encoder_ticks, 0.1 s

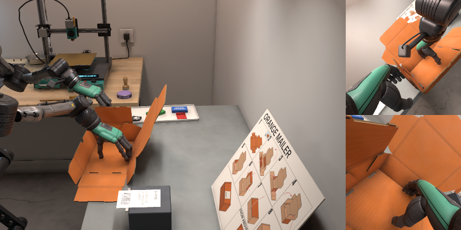R joints 77 25 -101 90 36 -64 85, 533 -24 877, 1 0 -100, 100 -2 1, 75, tips 17 2 125, 21 92 126, 3 92 125, -12 93 121, -28 94 107. L joints 14 39 -27 127 19 -70 28, 460 134 962, 21 -2 -98, -93 29 -21, 57, tips 15 -11 124, 21 -83 125, 4 -82 125, -13 -83 121, -28 -85 109. Torso joints 330. Base. Camera 691 -1222 1571, 4 91 -41, 100 -4 -1
2928,2331,900,3074,2458,1315,3016,75,17,2,125,21,92,126,3,92,125,-12,93,121,-28,94,107,2211,2488,1736,3496,2263,1254,2365,57,15,-11,124,21,-83,125,4,-82,125,-13,-83,121,-28,-85,109,330,0,0,2048

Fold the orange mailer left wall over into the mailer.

2917,2328,892,3060,2461,1330,3008,78,11,0,124,21,93,126,5,95,126,-12,92,121,-27,95,107,2337,2529,1731,3386,2578,1263,2117,57,15,-12,124,21,-84,125,4,-83,125,-13,-83,121,-28,-85,109,329,0,0,2048
